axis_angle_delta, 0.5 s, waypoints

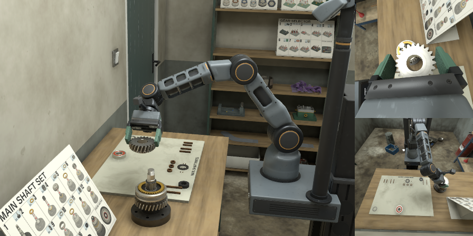R 562 247 249, 1 78 -62, 100 -2 0, 91. Base. Camera 269 1510 793, 13 -93 -34, -99 -15 2

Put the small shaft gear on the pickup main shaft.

position: -4.5 7.3 -1.4; rotation: 0.81 -0.09 0.58 0.2; gripper: 8.1
base: 0.0 0.0 0.0
